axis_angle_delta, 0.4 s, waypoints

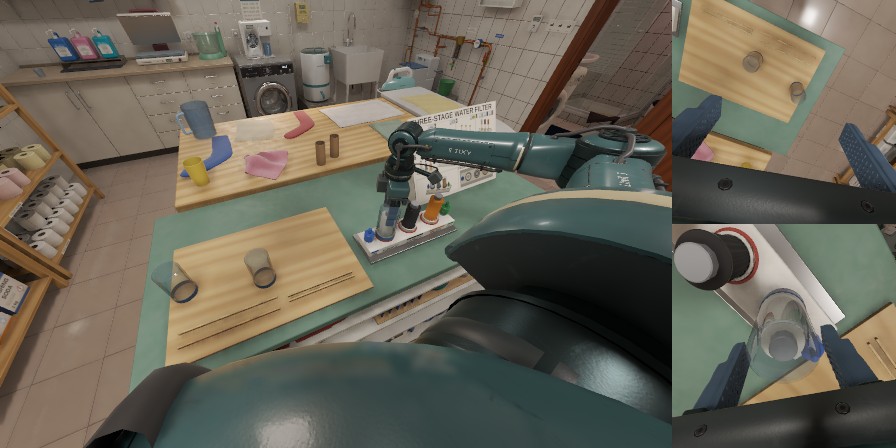R 397 -430 133, 0 1 -100, -78 62 1, 66. L 416 28 569, 0 0 -100, 0 100 0, 110. Base. Head -34 46. Camera 96 -46 565, 57 -39 -72, -57 -82 0

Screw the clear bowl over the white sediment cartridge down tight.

right position: -0.1 0.1 0.0; rotation: 0.00 -0.02 1.00 40.1
left position: 0.0 0.0 0.0
base: 0.0 0.0 0.0
head: 0.2 -0.2
